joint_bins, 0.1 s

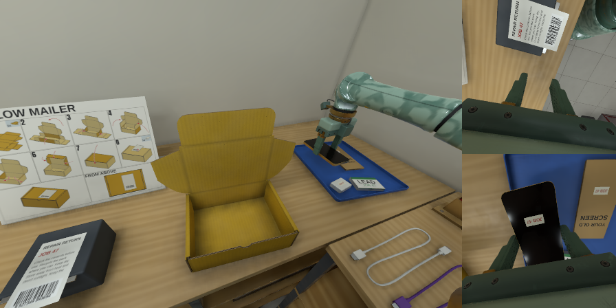R joints 121 71 -104 80 133 -114 46, 520 -514 83, 0 0 -100, -1 -100 0, 72. L joints 118 75 -76 127 164 -140 20, 384 329 170, 0 -1 -100, -100 0 0, 40. Torso joints 214. Base. Head -20 37. Camera 204 -30 411, 75 -27 -60, -34 -94 0

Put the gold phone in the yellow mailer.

129 133 130 141 129 125 124 158 128 128 128 128 128 128 128 93 128 128 128 128 128 128
